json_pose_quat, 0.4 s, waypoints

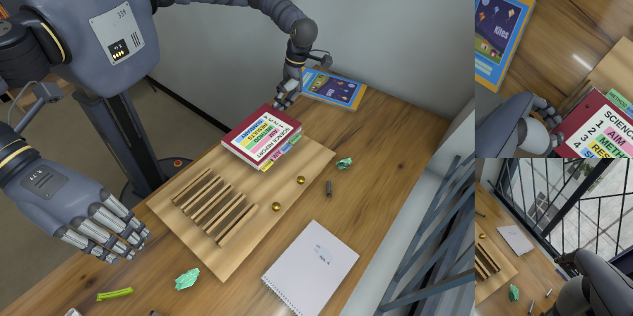R 460 -370 265, 18 1 -98, 98 8 18, 96, tips 15 -12 123, 21 106 124, 4 106 125, -13 107 122, -28 104 102. L 490 209 81, -33 -65 -68, -26 -63 73, 13, tips 15 -33 124, 24 -61 126, 6 -61 125, -10 -40 66, -21 -39 59. Camera 714 -415 630, -33 53 -78, 87 50 -3
{"right": {"position": [0.460, -0.370, 0.265], "rotation": [0.060, 0.673, 0.734, 0.065], "gripper": 0.096, "thumb": [0.015, -0.012, 0.123], "index": [0.021, 0.106, 0.124], "middle": [0.004, 0.106, 0.125], "ring": [-0.013, 0.107, 0.122], "little": [-0.028, 0.104, 0.102]}, "left": {"position": [0.490, 0.209, 0.081], "rotation": [0.384, 0.897, -0.191, -0.103], "gripper": 0.013, "thumb": [0.015, -0.033, 0.124], "index": [0.024, -0.061, 0.126], "middle": [0.006, -0.061, 0.125], "ring": [-0.010, -0.040, 0.066], "little": [-0.021, -0.039, 0.059]}}

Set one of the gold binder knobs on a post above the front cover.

{"right": {"position": [0.459, -0.370, 0.265]}, "left": {"position": [0.490, 0.206, 0.082], "rotation": [0.384, 0.897, -0.192, -0.104], "gripper": 0.014, "thumb": [0.015, -0.033, 0.125], "ring": [-0.010, -0.041, 0.065], "little": [-0.021, -0.039, 0.060]}}
